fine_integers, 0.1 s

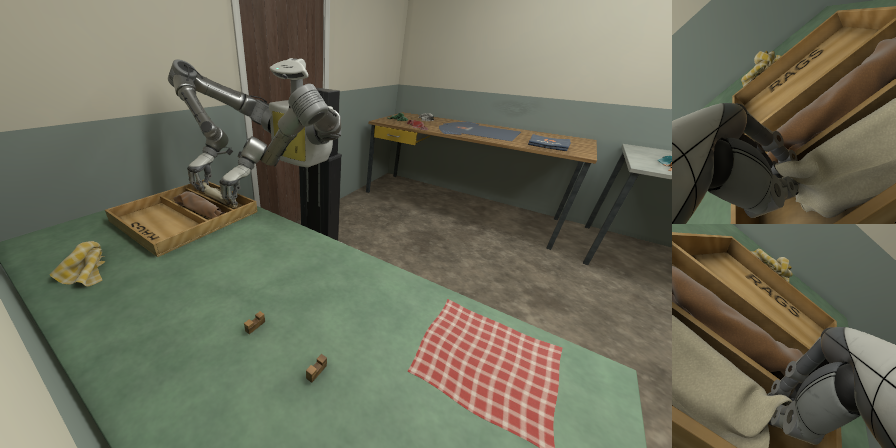R 555 -117 870, 10 0 -100, 99 4 10, 0, tips 17 41 134, 27 56 136, 5 56 136, -11 51 132. L 554 91 871, 9 0 -100, -100 2 -9, 0, tips 18 -47 133, 29 -60 136, 6 -55 135, -12 -52 132. Base. Camera 1195 1089 1410, -70 -51 -50, -60 80 3
55469,-11729,86989,21291,22126,1107,0,1703,4136,13415,2677,5580,13617,518,5590,13605,-1128,5143,13153,55362,9148,87076,-21476,22005,-1045,0,1801,-4657,13273,2897,-5998,13579,565,-5523,13506,-1163,-5151,13168,0,0,0

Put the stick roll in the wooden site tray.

55321,-11756,86331,21289,22118,1119,54,2099,7198,11985,1993,3570,12657,593,4559,12987,-1129,5138,13154,55118,9118,86372,-21475,22019,-1048,0,2096,-7224,11970,2125,-4162,12802,556,-4662,13077,-1164,-5145,13169,-1,-4,0
